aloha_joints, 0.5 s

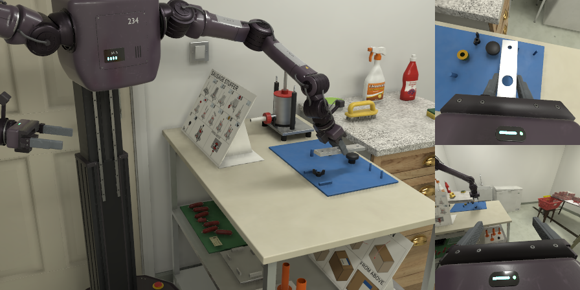R joints -14 118 -63 124 63 41 -113, 339 -282 336, 54 83 -14, 84 -53 12, 110. L joints 45 73 -70 70 -53 -38 -19, 443 657 106, 10 57 -82, 99 -16 1, 38. Torso joints 909. Base. Camera 1532 -673 821, -74 54 -39, 59 81 0
[0.788, 1.266, -1.224, 1.226, -0.918, -0.655, -0.324, 0.34, -0.247, 2.062, -1.099, 2.170, 1.106, 0.715, -1.971, 1.00, 0.909, 0.000, 0.000, 0.000]

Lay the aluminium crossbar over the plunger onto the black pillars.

[0.789, 1.495, -1.112, 1.372, -1.250, -0.520, 0.055, 0.25, -0.247, 2.061, -1.097, 2.168, 1.104, 0.714, -1.969, 1.00, 0.909, 0.000, 0.000, 0.000]
